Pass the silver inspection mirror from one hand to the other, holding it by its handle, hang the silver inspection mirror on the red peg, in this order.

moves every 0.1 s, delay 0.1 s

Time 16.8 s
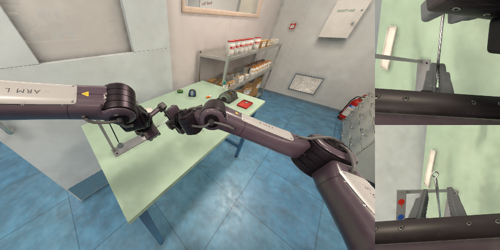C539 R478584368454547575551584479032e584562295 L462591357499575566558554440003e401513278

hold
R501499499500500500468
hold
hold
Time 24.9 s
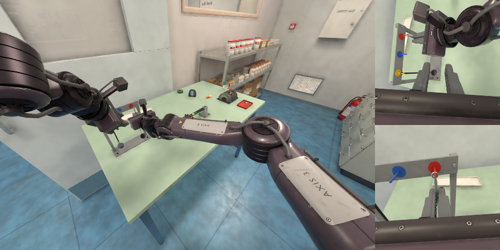C539 R433587381436523574576500565003e547551300 L445563336500575566558554439025e384513249

R495500504
R497501503
R498501502
hold
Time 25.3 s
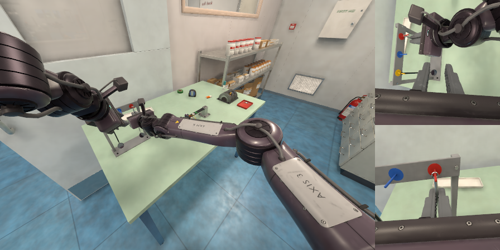C539 R431587383436523574576500566003e544552300 L445563336500575566558554439025e385513249

hold
hold
R502498498500500500515
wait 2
R501499499
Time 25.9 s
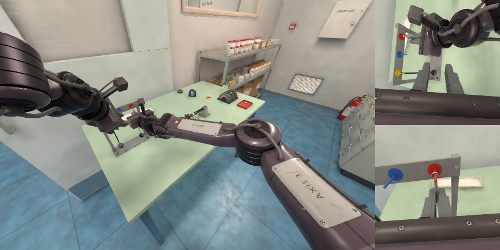C539 R431588384436523574576500565004e543553300 L445563336500575566558554439025e384513249

hold
hold
R504498496
R509498491
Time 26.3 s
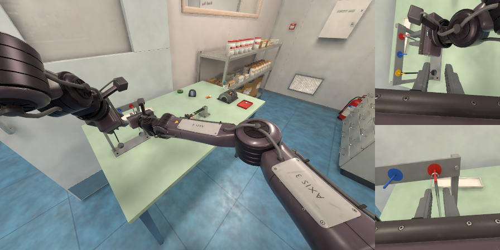C539 R431588384436523574576500565018e543553300 L445563336500575566558554439025e384513249

R517496483501500500522
R525495474
R530495470
R529495470e535488499
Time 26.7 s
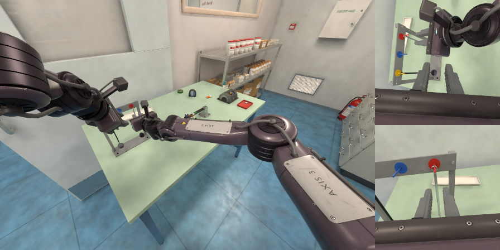C539 R438587377436522574576500565024e553550301 L445563336500575566558554439025e385513249

R524496475e526488498
R516497483e517493498
R508498490e509499499
hold
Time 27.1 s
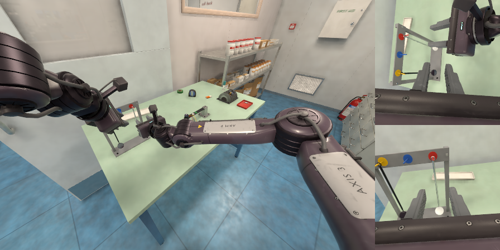C539 R448585367436522574576500566040e565545301 L444563336500575566558554439025e384513249

hold
R502499499
hold
hold
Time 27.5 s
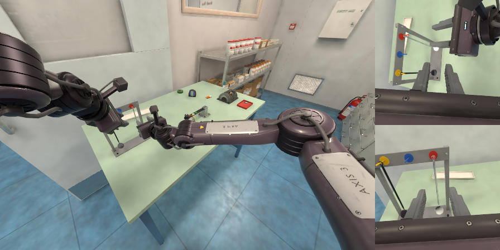C539 R448585366436522574575500566040e566545300 L444563336500575566558554439025e384513249

R501499499
hold
hold
hold
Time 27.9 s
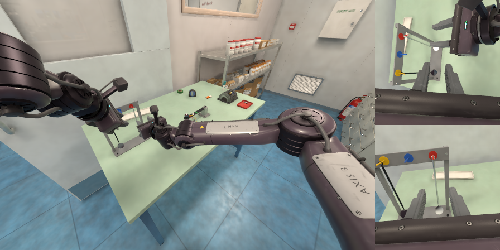C539 R448585366436522574576500566040e566545300 L444563336500575566558554439025e384513249

hold
hold
hold
hold
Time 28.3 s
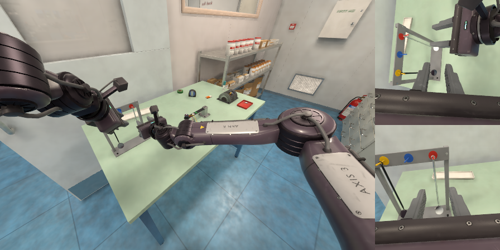C539 R448585366436522574576500566040e566545300 L444563336500575566558554439025e384513249

done
